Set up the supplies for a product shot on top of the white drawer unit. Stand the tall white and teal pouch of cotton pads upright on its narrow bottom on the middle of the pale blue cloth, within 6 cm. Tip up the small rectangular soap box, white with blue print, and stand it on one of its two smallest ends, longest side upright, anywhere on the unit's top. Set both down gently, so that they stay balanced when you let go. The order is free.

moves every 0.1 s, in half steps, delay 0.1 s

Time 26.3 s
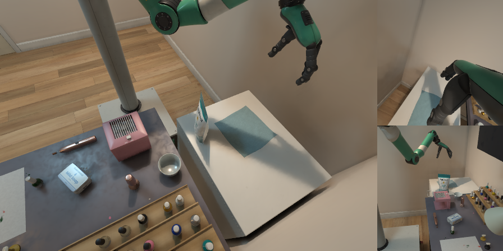C557 R584595374500600500546500411119t521486652i530630654m506630655

hold
R494500498500498500500t500506501i500494501m500494500
R489502496500494500500t500511501i500489501m500488500
R479504493497488501500t500511501i500488501m500488500
R470502490496484501500t500512500i500489500m500488500
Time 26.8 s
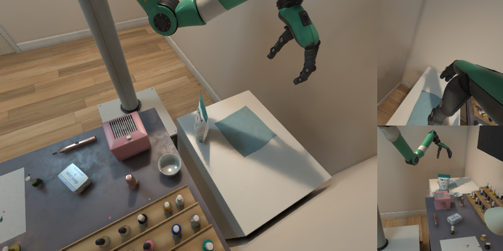C557 R582595373500600500549500413106t522495653i530621655m506622655

R458506488496478501500t500512500i500489500m500488500
R449508483496472501500t500512500i500490500m500488500
R441508480495468503500t500512500i500489500m500488500
R437508479495468503500t500504500i500499500m500499500
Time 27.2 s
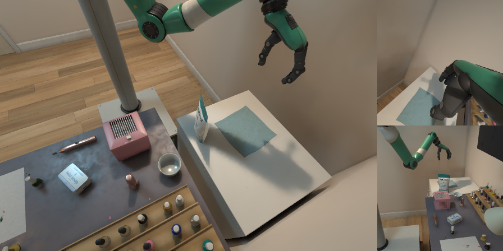C557 R572596370500600496565497424079t522509653i530607655m506607655

R437508479495468503500t501514500i500492500m500497500
R437508479495468503500t500502500i500497500m500497500
R437508481495466503500t500506500i500495500
R437510481495466503500t501517498i500488499m500490499
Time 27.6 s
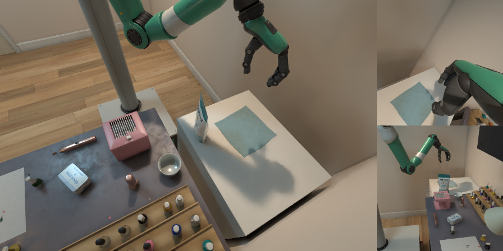C557 R558598365500600491582495443063t522518653i530601655m506602655

R437510479495468503500t500498500i500500499m500499500
R437508479495468503500i500503500
R437508479495466503500
R437508479495468503500
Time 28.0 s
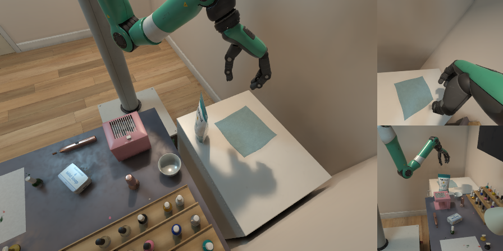C557 R544600361502599486594493467061t522518653i530600655m506600654

R437510479495468503500
R437510479495466503500
R439508479495468503500
R439512479494470504500
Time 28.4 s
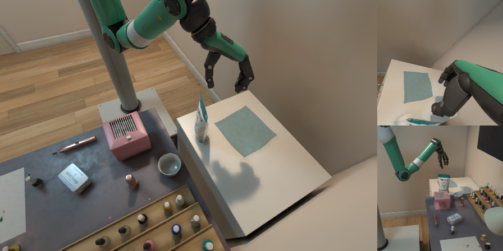C557 R530602356505598482600493493065t522516653i530601655m506601655

R447516482495472503500
R456520485497476503500
R470524490499484504500
R483524494499492502500
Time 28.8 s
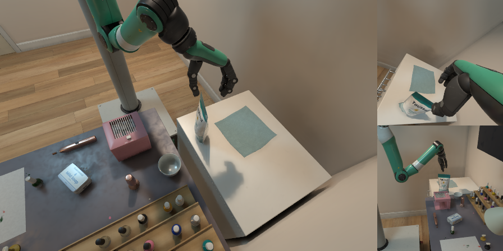C557 R519605353508598480599494514065t522516653i530601655m506601655

R492518497
hold
hold
R500500500t500501500m500499500
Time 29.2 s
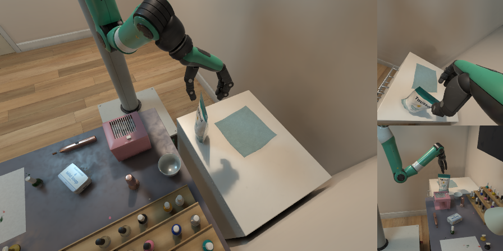C557 R517609352508598480599495516065t522516653i530601655m506601655

R500508500t500507500i500494500m500494500
R500520500t500512500i500488500m500488500
R498534499i500488500
R498546499t500507499i500495499m500498499
R498558499t500499500i500498500m500499500
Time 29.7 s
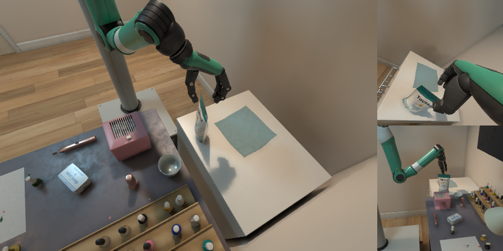C557 R517613352508598480599495516045t522525653i530591655m506591655

R497564501t500501500i500497500m500499500
R497556501t501512498i500489498m500493499
R497546501t500501500i500499500m500498500
R498534499500502500500
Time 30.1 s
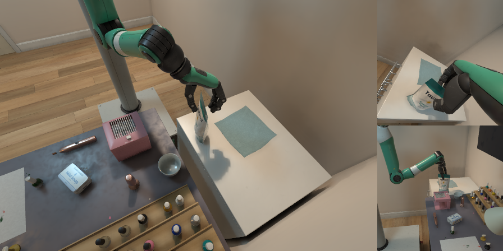C557 R517626352508598480599495516038t522529653i530586654m506588654

R498524499t499494501i500506501
hold
R500504500
R500500500
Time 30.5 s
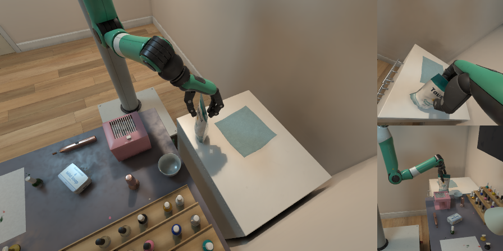C557 R516632352507598480599495515040t521528653i530588655m506588654

hold
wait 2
Rt500506500i500495500m500495500
hold
Rt500506500i500495500m500495500
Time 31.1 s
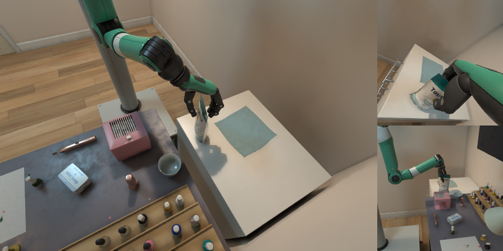C557 R516632352508598480599495515039t521529653i530587655m506587654

Rt500505500i500495500m500495500
Ri500495500m500495500
Rt500504500i500495500m500495500
Rt500504500i500495500m500495500
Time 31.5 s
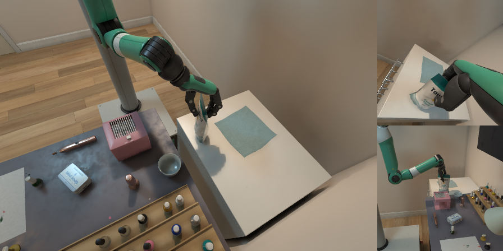C557 R516632352508598480599495515024t522536653i530581655m506580654

Rt500504500i500495500m500495500
Rt500504500i500499500m500495500
Rt500501500i500499500m500500499
Rt500507498i500496499m500499499
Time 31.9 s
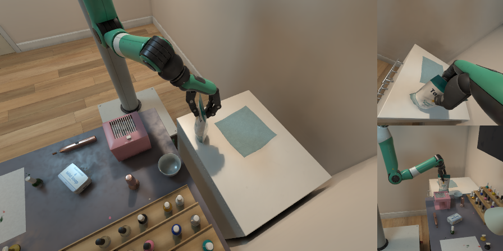C557 R516632352508598480599495515017t522538654i530577655m506575655

Rt501512496i500492497m500498498
Rt501514496i500490497m500496499
hold
Ri500490497m500495498
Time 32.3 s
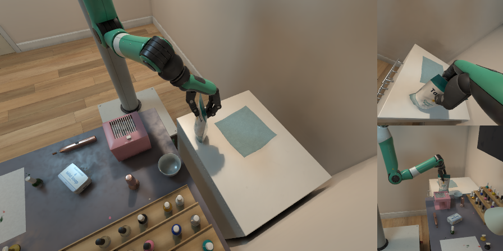C557 R516632352508598480599495515015t522540653i530576654m506576654

hold
hold
R500488500t501513496i499491497
R504476501
R515464501
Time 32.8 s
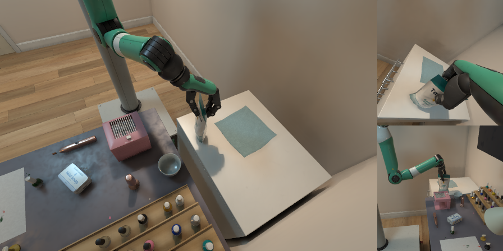C557 R516631352508598480599495515013t522541653i530575654m506574654

R528458503
R556468508
R580486512
R593494512
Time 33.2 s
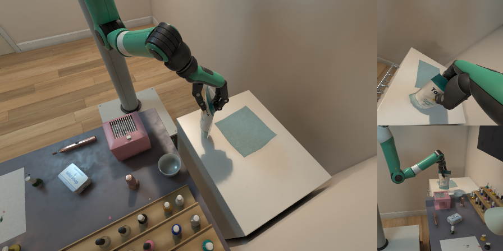C557 R523624353507598480599495515012t522542652i530575654m506574653

R597496514
R598498516
R596498516
R593498512
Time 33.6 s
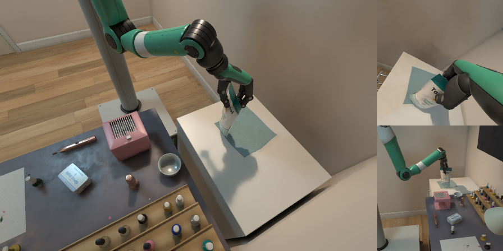C557 R545623356507598480599496515011t522542652i530574654m506574653

R588500513
R570512511
R550522508
R527526503
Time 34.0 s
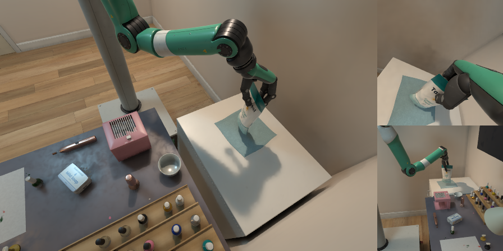C557 R564624359506598481599496515011t522542652i530574654m506574653

R510524501
R500514500
hold
hold
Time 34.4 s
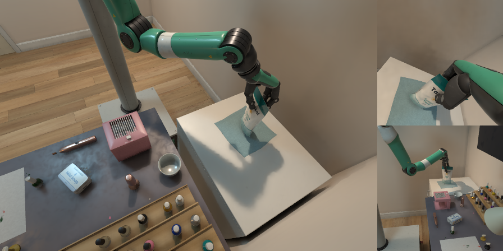C557 R567629359507598480599496515011t522542652i530574654m506574653

R500500500
hold
R500506500
R500512500
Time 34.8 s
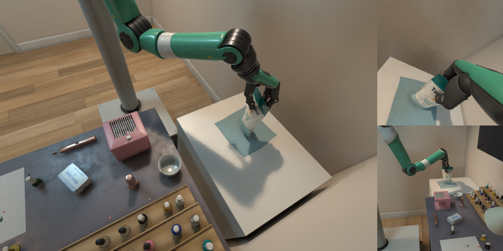C557 R567629359508598480599495515011t522542652i530574654m506574653

R500510500
R500506500
R500504500
hold
